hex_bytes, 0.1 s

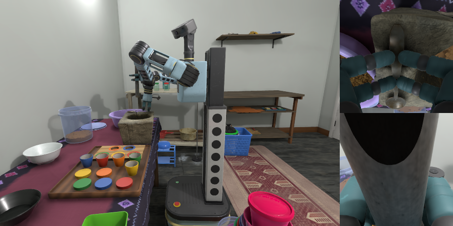R -336 30 1457, -96 5 -26, -26 0 96, 0, tips 19 12 115, 19 -17 84, -19 -20 80, -19 10 103. L -177 267 1204, -16 99 -2, 15 1 -99, 3, tips 19 10 108, 19 -9 108, -19 -7 107, -19 8 107. Base. Camera 1106, 0 22 97, 100 2 0

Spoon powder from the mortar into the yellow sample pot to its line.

800800800800800800FFF8008008008008008008008008008008008008008057CA800800800FF68007F07F68008237F980081F7EE8007F27F5800800800
